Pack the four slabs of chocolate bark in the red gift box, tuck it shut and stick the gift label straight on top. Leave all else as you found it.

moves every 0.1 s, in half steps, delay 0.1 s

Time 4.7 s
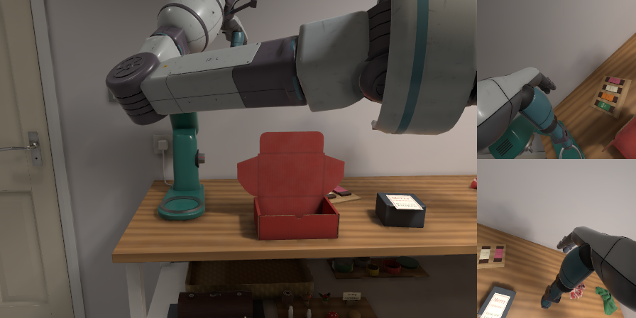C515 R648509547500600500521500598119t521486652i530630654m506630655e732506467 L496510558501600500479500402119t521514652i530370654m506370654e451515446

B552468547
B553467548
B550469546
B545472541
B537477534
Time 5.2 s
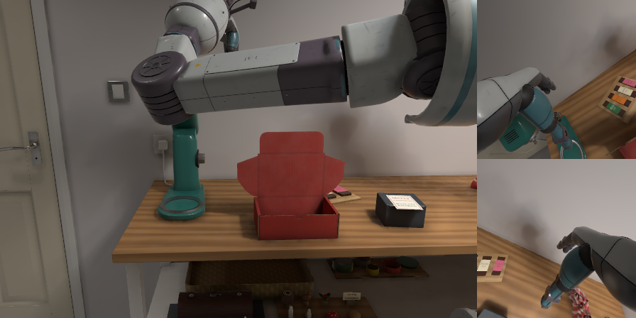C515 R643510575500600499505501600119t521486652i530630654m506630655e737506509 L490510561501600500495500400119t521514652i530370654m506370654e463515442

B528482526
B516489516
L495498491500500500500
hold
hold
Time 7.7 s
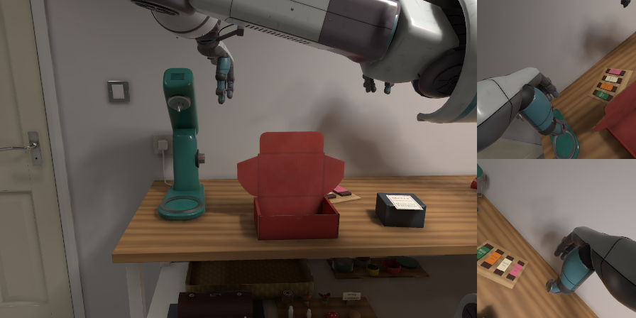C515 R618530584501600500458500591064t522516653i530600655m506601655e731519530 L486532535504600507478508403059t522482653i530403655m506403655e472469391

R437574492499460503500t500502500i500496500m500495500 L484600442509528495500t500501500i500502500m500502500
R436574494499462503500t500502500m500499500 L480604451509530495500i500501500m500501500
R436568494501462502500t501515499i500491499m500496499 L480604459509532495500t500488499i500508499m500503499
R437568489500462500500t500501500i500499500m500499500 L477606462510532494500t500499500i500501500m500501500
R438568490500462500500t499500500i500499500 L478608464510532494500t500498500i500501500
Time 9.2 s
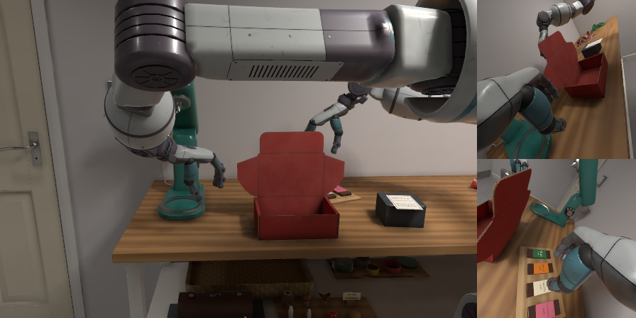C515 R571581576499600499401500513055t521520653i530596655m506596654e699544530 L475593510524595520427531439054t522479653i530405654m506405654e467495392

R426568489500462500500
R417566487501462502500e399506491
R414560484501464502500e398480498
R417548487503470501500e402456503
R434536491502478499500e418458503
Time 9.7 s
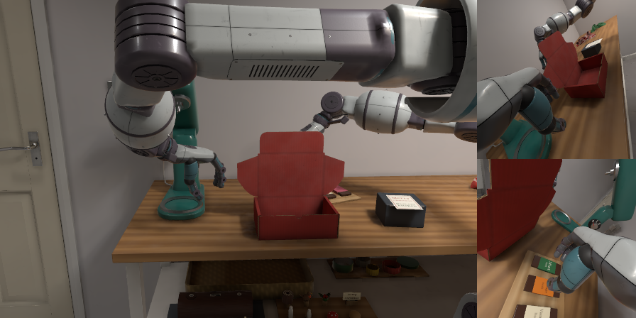C515 R552598573499600499402499479055t521520653i530596655m506596654e675546528 L475593510524595520427531439054t522479653i530405654m506405654e467495392

R455524495500486500500e441468498 L500500500
R477512497501494502500e471484499
Re493492500
hold
R502502499500500500500
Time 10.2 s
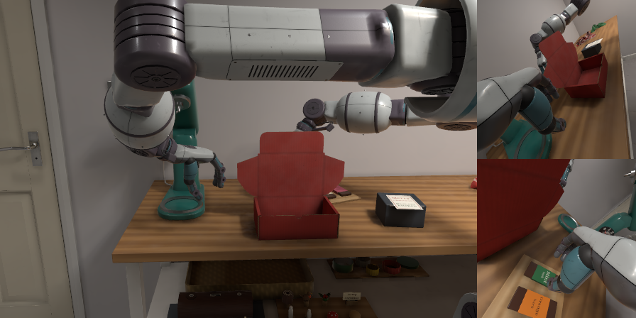C515 R541604571499600500405499468055t521520653i530596655m506596654e662538528 L475593510524595520427531439054t522479653i530405654m506405654e467495392

R500504500
R498518501e497498502
R501538502e493500500
R501556502500498500500e487512494
R501562502e480524486
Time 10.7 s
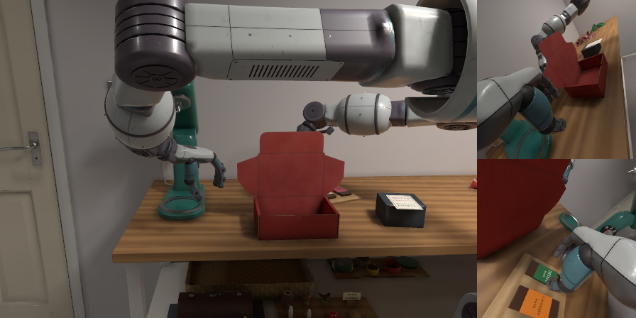C515 R541608571499600500405499468055t521520653i530596655m506596654e661539528 L475593510524595520427531439054t522479653i530405654m506405654e467495392

R500562500500498500500e482528485
R501548502e486522488
R501538502e488516488
R500532500e489514490
R500520500
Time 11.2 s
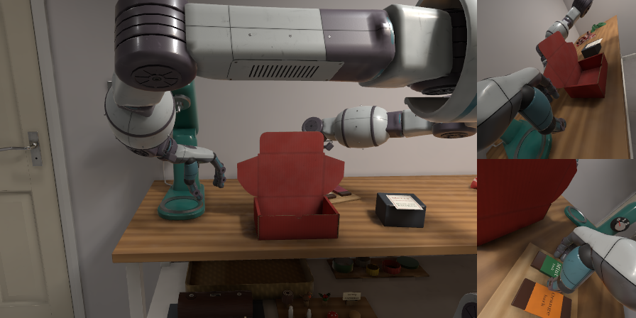C515 R542622572499600499406499466056t521520653i530596655m506596654e657544525 L475593510524595520427531439054t522479653i530405654m506405654e467495392

R502520499t500504500i500496500m500497500
Rt500508500i500493500m500493500
Rt501511500i501490500m500490500
Rt501505500i501497500m500501500
Rt501513499i500492499m500500499
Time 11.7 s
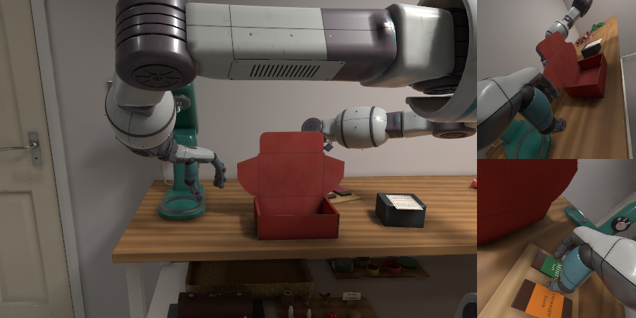C515 R541622571499600500406499467050t521520653i530593655m506588654e656544524 L476593510524595520427531439054t522479653i530405654m506405654e467495393

Rt502520497i500489498m500498499
Rt502520497i500488498
Rt502519497
Rt502517497i500492498m500496499
hold
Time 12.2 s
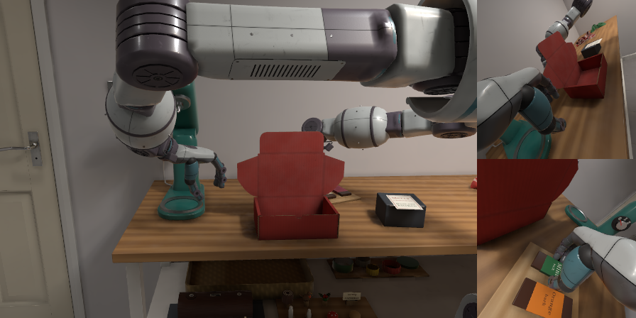C515 R542622571500600500406500467042t521525653i530587654m506588654e656544524 L476593510523595520427531439054t522479653i530405654m506405654e467495392

Rt502517497
R500514500i500492499
R500508500
R500500500
R500496500
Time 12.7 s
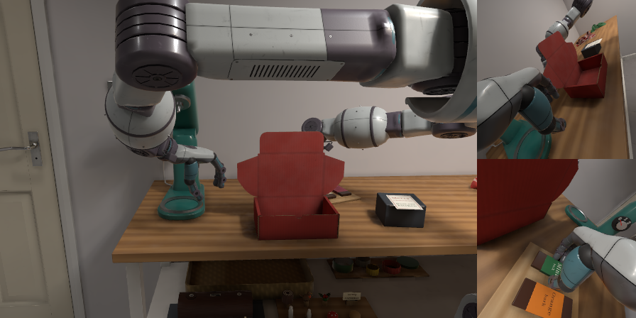C515 R542622571500600500406500466041t521526653i530587654m506587654e656544525 L476593510524595520427531439054t522479653i530405654m506405654e467495392

R499480498
R499456498
R505430497500502500500i500490498m500495499
R516410495500506500500e549456527
R534402491498514501500e582450535
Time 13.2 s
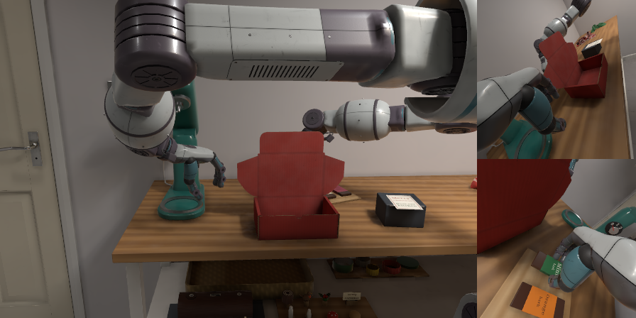C515 R542611571500600500405500468041t521527653i530587654m506588654e660541527 L475593510524595520427531439054t522479653i530405654m506405654e467495392

R557408482498524501500
R580424473498532501500
R592432470498536501500
R597436467498538501500e638450512
R597440467497540499500e630446503
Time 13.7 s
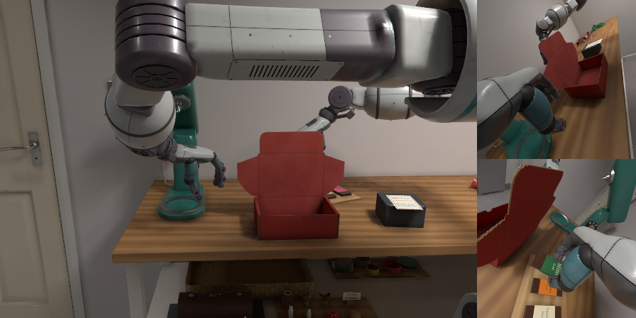C515 R562588565499600501400499495041t521527653i530587654m506588654e696526535 L476593510524595520427531439054t522479653i530405654m506405654e467495392

R592442466497540499500e619446496
R586444465496540500500e607452492
R576450459498540501500
R563456453497540499500
R549462445497540499500
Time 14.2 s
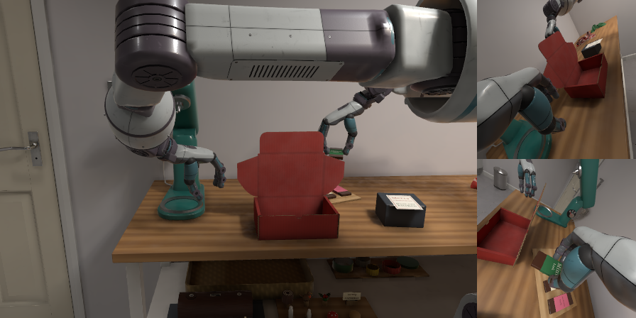C515 R581575557499600501404499528040t521527653i530587654m506588654e719516534 L475593510524595520427531439054t522479653i530405654m506405654e467495392

R538466442499540498500
R527472437499540498500
R519476435499540498500
R513482432499540498500
R507486430499540498500e476496507
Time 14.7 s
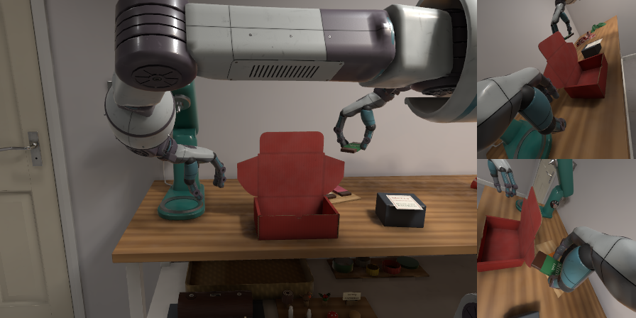C515 R590567541499600500420499560040t521527653i530587654m506588654e728512532 L475593510524595520427531439054t522479653i530405654m506405654e467495392

R499492428499540498500
R490498425499540498500
R477514418498540497500
R461530416500538496500e387526521
R444546419500536496500e368536517
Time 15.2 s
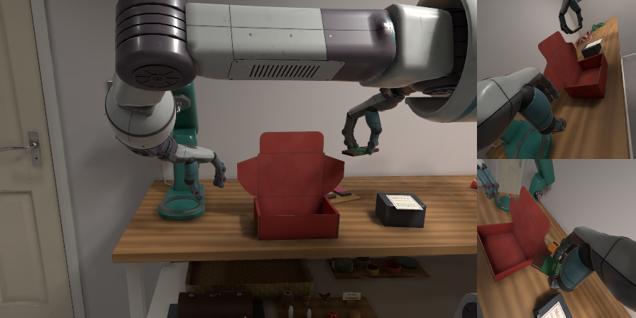C515 R588567522498600500446499584040t521527653i530587654m506588654e718515534 L476593510524595520427531439054t522479653i530405654m506405654e467495392

R431558427501532497500e357548507
R418566442501530497500e355558496
R411570458501530497500e356560486
R407570477501530497500e367564477
R404570495499528498500e383590461
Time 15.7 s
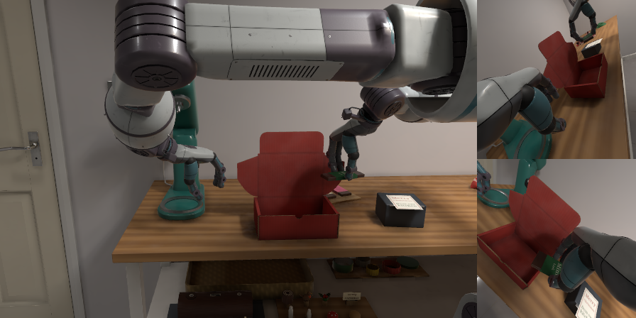C515 R570582507499600500472500596040t521527653i530587654m506588654e684527535 L475593510524595520427531439054t522479653i530405654m506405654e467495392

R405568508500526500500e398586454
R408564514500526500500
R420552515503522501500e418544461
R441542510502516499500e441552461
R465526507502508499500e467546468
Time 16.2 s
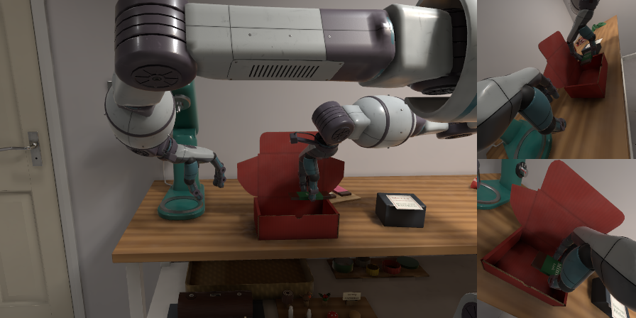C515 R547597509500600499494501600040t521527653i530587654m506588654e658544525 L475593510524595520427531439054t522479653i530405654m506405654e467495392

R485512502
R497504502501500502500
hold
hold
hold
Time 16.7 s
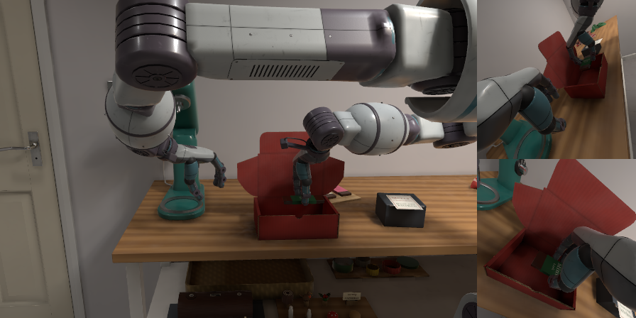C515 R544599510500600500497500600040t521527653i530587654m506588654e654550521 L476593510524595520427531439054t522479653i530405654m506405654e467495392

hold
hold
hold
R500522500 L504502519
R499548503e506542480 L506506541
R499576503e514586457 L508512568
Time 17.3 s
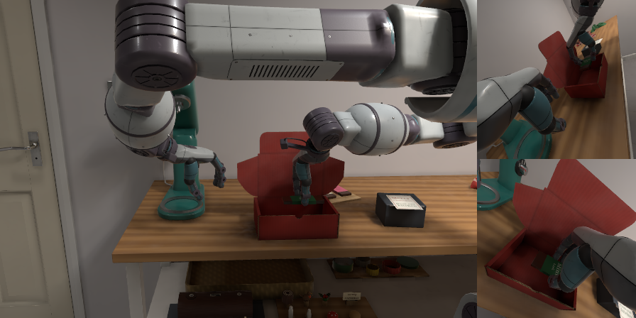C515 R544600510500600500497500600040t521527653i530587654m506588654e654551521 L476593511524595520427531439054t522479653i530405654m506405654e467496393

R502588503e517596447 L510516583
R503584501e517582450 L520516584
R501564502e514564457 L530512569
R502548499e512558458 L544510539
R501538497e509552460 L554506512
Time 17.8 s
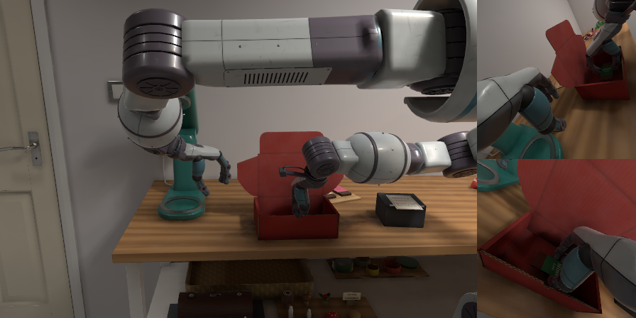C515 R544620511501600499497501600040t521527653i530587654m506588654e658571509 L480597530524595520427531439054t522479653i530405654m506405654e465500409

R501522497e505532474 L551502500
L540502497500500500500
L522504501
hold
hold
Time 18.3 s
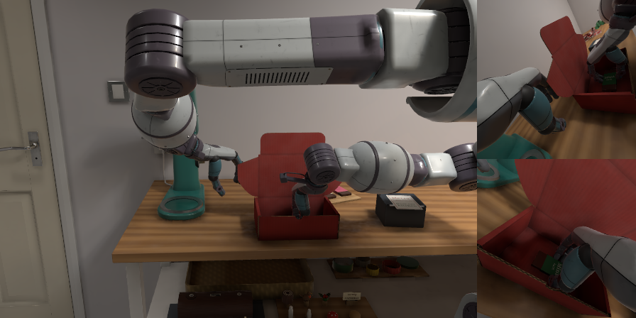C515 R544622511499600500497500600040t521527653i530588654m506588654e659577504 L491598531523595519427530439054t522479653i530405654m506405654e465500410

hold
hold
hold
L497500502
L495500503
hold
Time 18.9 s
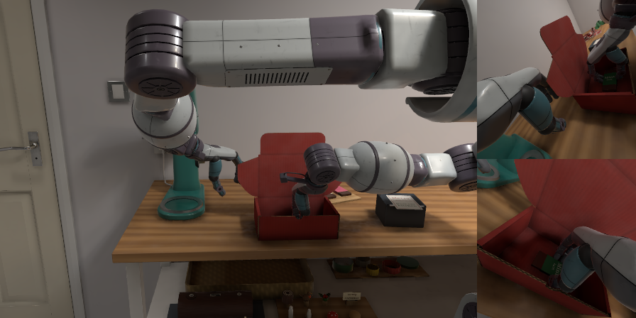C515 R544622511499600500497500600040t521527653i530588654m506588654e659577504 L491598531524595520427531439054t522479653i530405654m506405654e465500410

hold
hold
L496500486
L494500471
L493502462
L498502462
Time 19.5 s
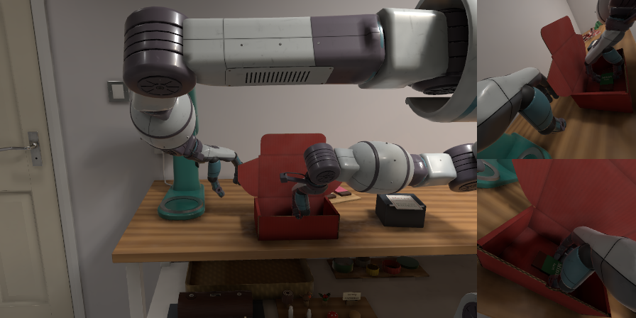C515 R544622511499600500497500600040t521527653i530588654m506588654e659577504 L490598528523595520427531439054t522479653i530405654m506405654e465500408

L504502460
L510500459
L521494457
L530484456
L539476460
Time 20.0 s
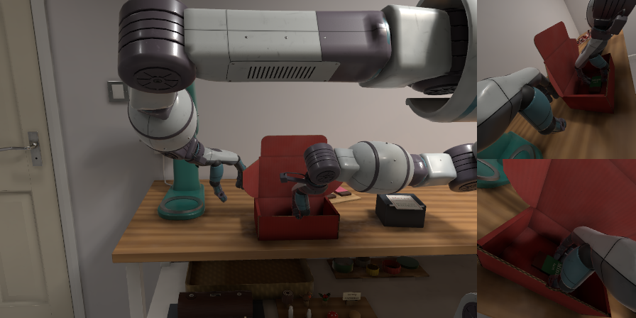C515 R544622511499600500497500600040t521527653i530588654m506588654e659577504 L493597517523595520427531439055t522479653i529405654m506405654e466497399

L545474470
L552476490
L552480506i501500501
L537488511
L512494509
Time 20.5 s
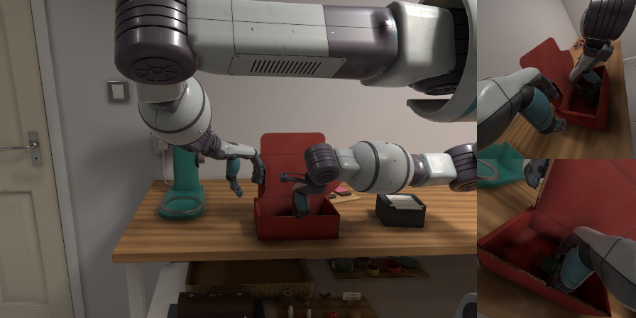C515 R544622511499600500497500600040t521527653i530588654m506588654e659577504 L506591513523595520427531439054t522479653i530405655m505406654e468493391

L478498502
L446500495i500500499
L419502497
L409502501i500499499
R502510499 L421502501
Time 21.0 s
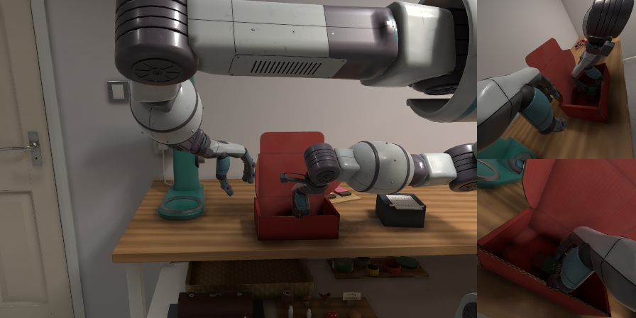C515 R544622511499600500497500600040t521527653i530588654m506588654e659577504 L493590513524595520427531439054t522479653i530405654m506405654e468494391

R502504499t501512498i500493499m500496499 L442502497
R501502497t500504500i500498500m500499500 L468502498
Rt499500500i500501500m500501500
Rt500499500
Ri500501500m500501500
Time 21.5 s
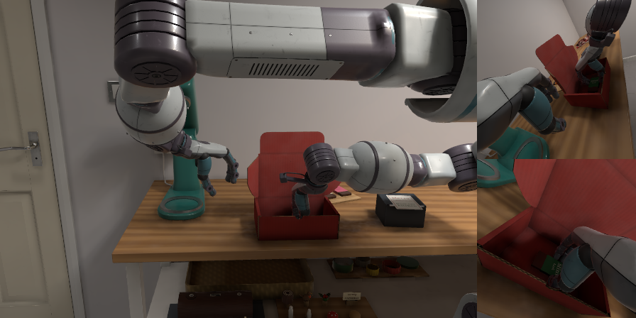C515 R544622510500600500497500600043t521526653i530589654m506589654e659577504 L485591512524595520427531439054t522479653i530405654m506405654e468494392

Rt500499500i500501500m500501500
Rt500497500i500503500m500503500
Rt500495500i500505500m500504500
Ri500505500
R500502500t500495500i500505500
Rt500496499
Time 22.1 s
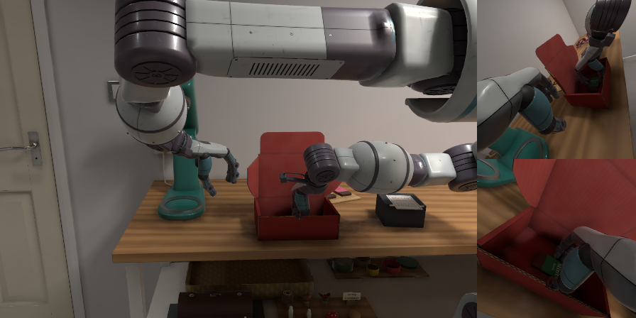C515 R544622510500600500497500600050t521522653i530593654m506593654e659577504 L485591512524595520427531439054t522479653i530405654m506405654e468494392

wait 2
Rt500499500i499500500
Rt500501500
Ri499499500
Ri500499500
Ri500498500
Rt500501501
Rt500502501 L502502499
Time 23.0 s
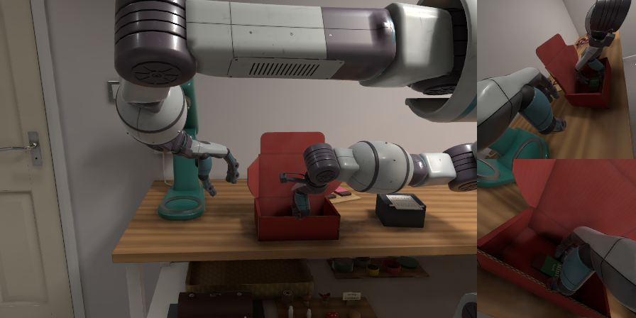C515 R544622510500600500497500600054t521520652i529595654m506594654e659577504 L485591512524595520427531439054t522479653i530405654m506405654e468494392

Ri501498500
L502502499
hold
Ri500501500
Rt500501499i500501500
R499490498 Lt500497500i500502500m500503500
R500466496 Lt500493500i500506500m500507500
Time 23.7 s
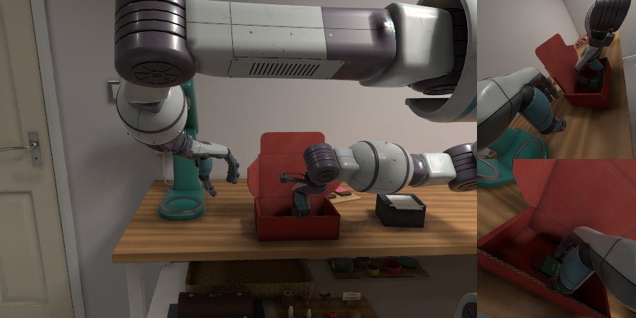C515 R544622510500600500497500600052t521522653i530593654m506594654e659577504 L485591512524595520427531439054t522479653i530405654m506405654e468494392

R500434493m500501500e489480513 Lt500490500i500509500m500510500
R502408492t500499501i500501500e485470521 Lt500489500i500511500m500511500
R507392489500498500500e486460527 Lt500490500i500511500m500511500
R518388487500496500500e496430551 Lt500491500i500510500m500505500
R543402486499488498500e526406573 Lt500493500i500504500m500505500
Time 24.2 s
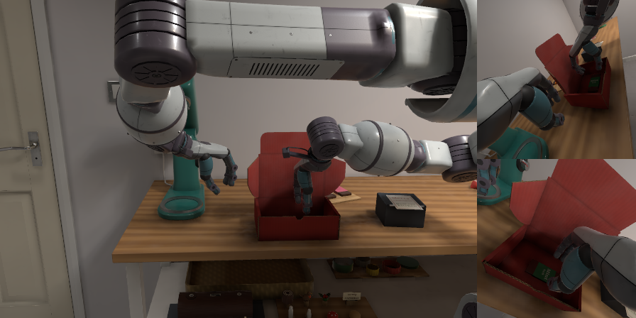C515 R545602508499600500496500600053t521521653i530594654m506595654e657572508 L485591512524595520427531439026t522466653i530419654m506419655e468494392

R576428482499478498500e565418573 Lt500498500i500504500m500504500
R599448482499470498500e598422569 Lt500498500
R609452488499466498500e614408569 Li500501500m500501500
R605444507499466498500e623394564 Lt500493498i500504499m500502499
R594440528496466498500e630410545 Lt499499500i500501500m500501500
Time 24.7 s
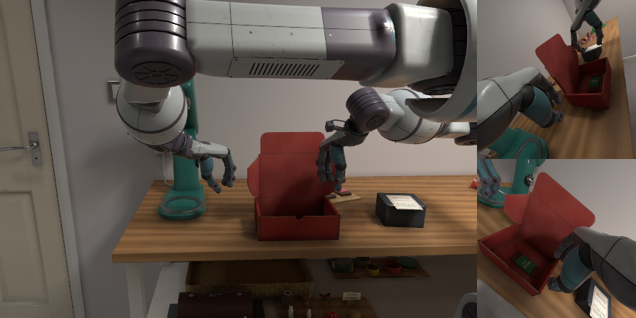C515 R566585505499600502473498596053t521521653i530595654m506595654e674550526 L485591512524595520427531439017t522461653i530424654m506424655e468494392

R582436551496466498500e631428528 L499502498t500498500i500502500m500502500
R569436568497466499500e630436515 Lt500503501i500498501m500499500
R554446577497464499500e621448504 Lt500501501m500499500
R537458581497462499500e603474492 Li500499500
R521474578498460501500
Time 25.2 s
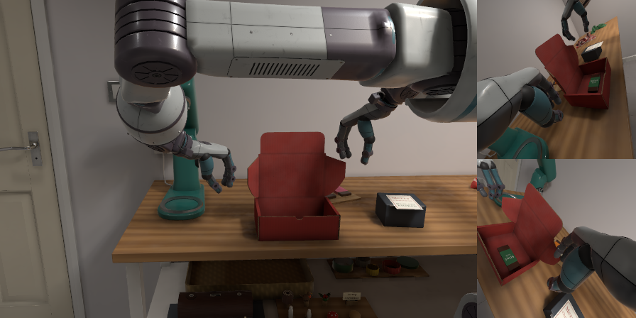C515 R584570520500600501445499584053t521521653i530595654m506595654e706531533 L485591512524595520427531439015t522460653i530424655m506424654e468494392

R507490573498460501500
R497498572498460501500
R490506569498460501500
R486512567499460503500
R484516563499458503500
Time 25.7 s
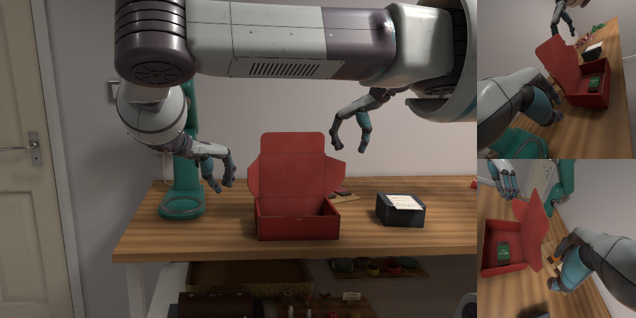C515 R584569537501600500419501559053t521521653i530595654m506595654e720527531 L485591512524595520427531439015t521460654i530424654m506424654e468494392

R482520560499458503500e503494501
R481526558501460502500e493496504
R480532552501460502500t501499500i500501500m500501500e485504502
R479538547499460503500e476512503
R477538544499460503500
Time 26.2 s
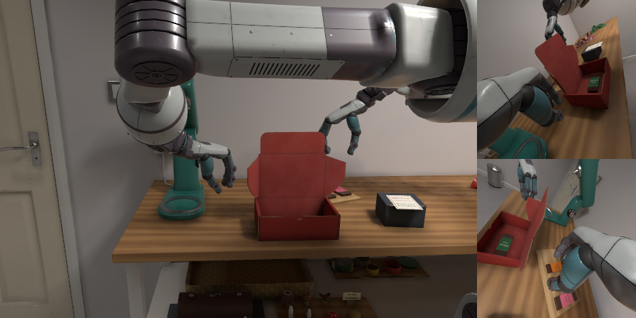C515 R579575551500600500404500526054t521521653i530595654m506595654e719526532 L485591512524595520427531439015t521460654i530424654m506424654e468494392

R477546539498460501500
R475550536500460500500
R473552537501460502500
R468560540501460502500
R461566547500460500500
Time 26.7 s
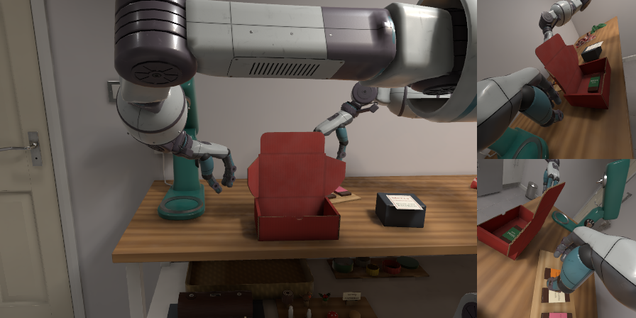C515 R573587561499600499400499491055t522520653i530595654m506596654e708532533 L485591512524595520427531439015t521460654i530424654m506424654e468494392

R451566558502464499500
R443562565502470499500
R447550560503480501500
R460536545503490501500e416494497
R478518530503496501500e452482501
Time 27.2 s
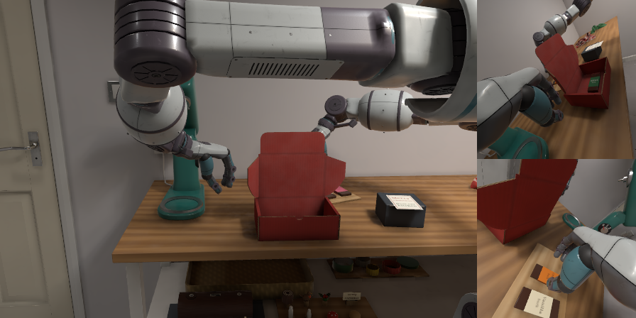C515 R560602576499600498406498465055t522520653i530595654m506596654e681540531 L485591512524595519427531439015t521460654i530424654m506424654e468494392

R492506514
R500502504502500499500
hold
hold
R500520500
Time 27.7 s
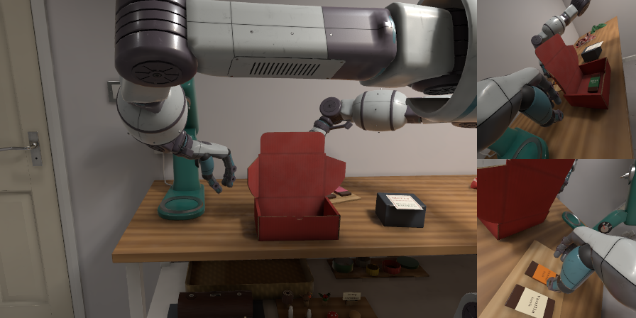C515 R559604578499600499407499464055t522520653i530595654m506596654e675537531 L485591512524595520427531439015t521460654i530424654m506424654e468494392

R501540502
R501558502
R502560503
R502558499
R500548500
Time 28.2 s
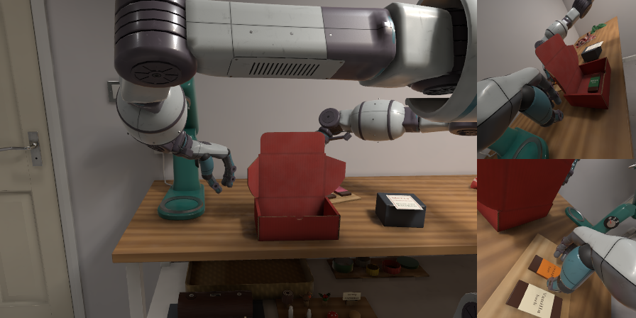C515 R559616579499600499407499464055t522520653i530595654m506596654e672543529 L485591512524595520427531439015t521460654i530424654m506424654e468494392

R500536500e490510495
R500530500e493506497
R501518502
Rt499500500
Rt499504500i500497500m500497500
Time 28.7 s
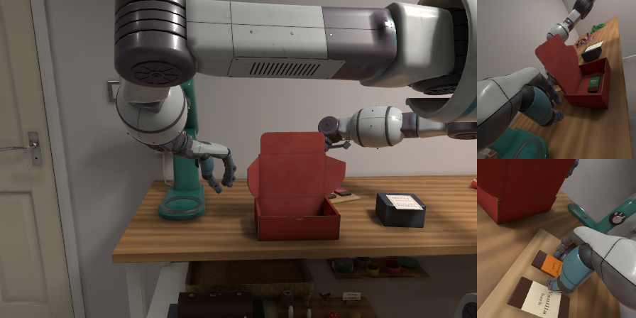C515 R559622579500600500407500464055t522520653i530595654m506596654e670545527 L485591512524595520427531439015t521460654i530424654m506424654e468494392

Rt500507500i500494500m500493500
Rt500511500i500490500m500490500
Rt500505500i500499500m501500500
Rt500512498i500495499m500499499
Rt501519497i499492499m500497499
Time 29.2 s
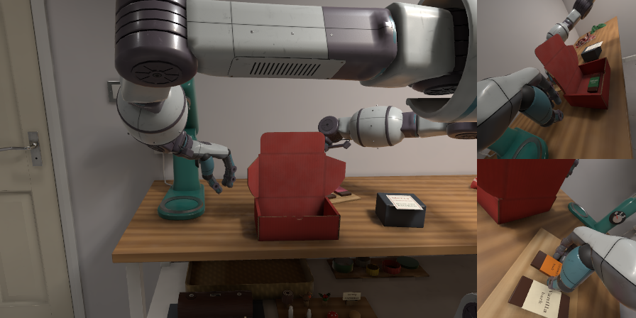C515 R559622579500600500407500464047t522523653i530589654m506590654e670545527 L486591512524595520427531439015t521460654i530424654m506424654e468494392

R497512499499498503500t501519497
R500512500i500491499
Rt501517497i500491498m500496499
Ri500490498m500495499
hold
R500510500
R500506500
R500502500
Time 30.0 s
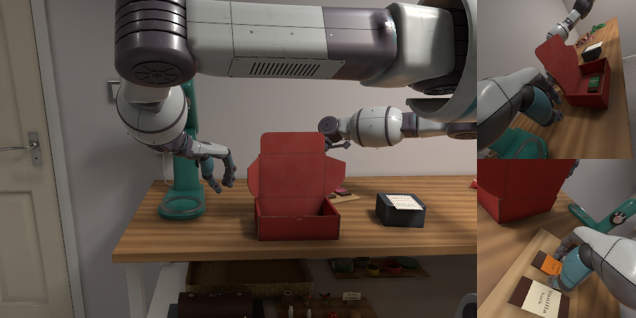C515 R559622579500600500407500463041t522527653i530588654m506588654e670545527 L485591512524595520427531439015t521460654i530424654m506424654e468494392

R500496500
R500480500
R500458500
R503430498500502500500
R508408490500506500500e547458521
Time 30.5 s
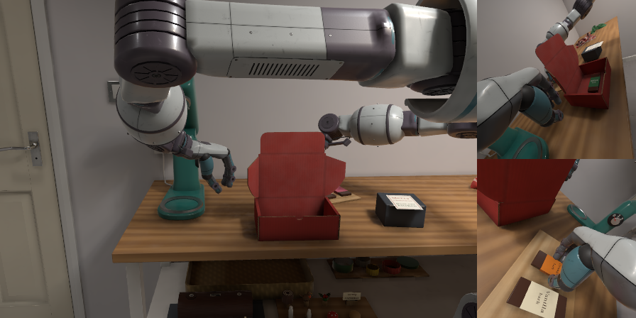C515 R559616579499600500407499463040t522527653i530588654m506588654e673542529 L485591512524595520427531439015t521460654i530424654m506424654e468494391

R522396482500516500500e577452524
R541402468498526501500e606456520
R555416455498534501500e620460514
R561430449498538501500e623460507
R561436449498540501500
